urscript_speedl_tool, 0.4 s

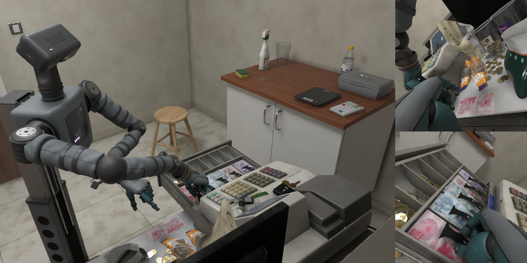R -40 832 966, 0 100 -1, 84 0 55, 0, tips 16 40 122, 18 51 123, 7 44 63, -10 41 57, -22 42 51. L -232 846 911, 33 93 -17, -82 37 44, 72, tips 15 12 123, 15 -105 124, 6 -43 75, -10 -40 66, -21 -39 59. Camera 922, -2 50 87, 100 4 0

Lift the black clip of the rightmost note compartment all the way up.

speedl(in_tool([-0.007, 0.001, -0.034, 0.00, 0.00, 0.00]), a=5) # right
rq_move(255) # right
set_thumb([0.000, 0.000, 0.000]) # right
set_index([0.000, 0.000, 0.000]) # right
set_middle([0.000, 0.000, 0.000]) # right
set_ring([0.000, 0.000, 0.000]) # right
set_little([0.000, 0.000, 0.000]) # right
speedl(in_tool([0.000, 0.000, 0.000, 0.00, 0.00, 0.00]), a=5) # left
rq_move(64) # left
set_thumb([0.000, 0.000, 0.000]) # left
set_index([0.000, 0.000, 0.000]) # left
set_middle([0.000, 0.000, 0.000]) # left
set_ring([0.000, 0.000, 0.000]) # left
set_little([0.000, 0.000, 0.000]) # left
